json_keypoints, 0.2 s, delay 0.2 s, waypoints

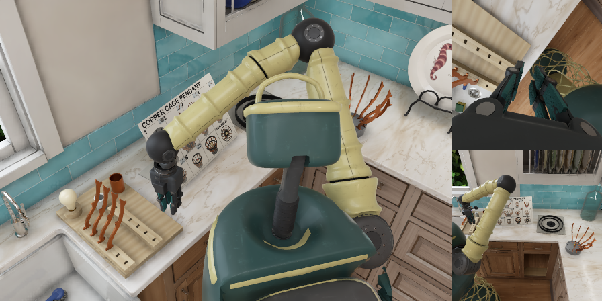R 394 206 192, 1 -2 -100, -60 -80 1, 22. Base. Camera -445 258 1143, 72 -19 -66, -24 -97 1
{"arm": {"points": [392.5, 207.8, 312.1, 406.6, 222.3, 192.0, 381.2, 188.8, 192.3]}, "base": [0.0, 0.0, 0.000]}

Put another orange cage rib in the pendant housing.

{"arm": {"points": [360.9, 325.0, 304.5, 376.7, 338.3, 184.4, 346.2, 309.5, 184.6]}}
